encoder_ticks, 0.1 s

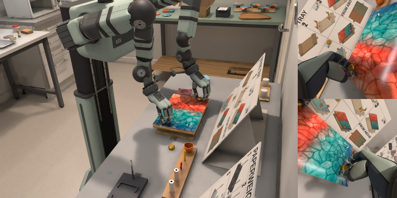R joints 111 -7 38 131 63 40 52, 381 -96 65, -1 0 -100, 99 -13 -1, 16, tips 13 26 104, 18 53 105, 3 55 105, -10 49 102. L joints 118 4 23 125 25 41 2, 435 118 66, -1 2 -100, -99 14 1, 15, tips 13 -26 104, 17 -56 105, 3 -50 105, -10 -47 102. Torso joints 776. Base. Camera 903 -893 700, -52 70 -49, 82 56 -7
3309,1968,2483,3537,2764,2502,2636,16,13,26,104,18,53,105,3,55,105,-10,49,102,3390,2092,2315,3470,2331,2512,2074,15,13,-26,104,17,-56,105,3,-50,105,-10,-47,102,776,0,0,2048

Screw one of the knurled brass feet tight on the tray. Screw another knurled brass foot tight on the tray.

3299,1909,2518,3491,2852,2357,2844,1,14,39,100,17,46,103,3,49,103,-10,49,102,3396,2179,2244,3466,2082,2468,1697,0,14,-43,98,17,-41,100,4,-44,103,-10,-47,101,776,0,0,2048
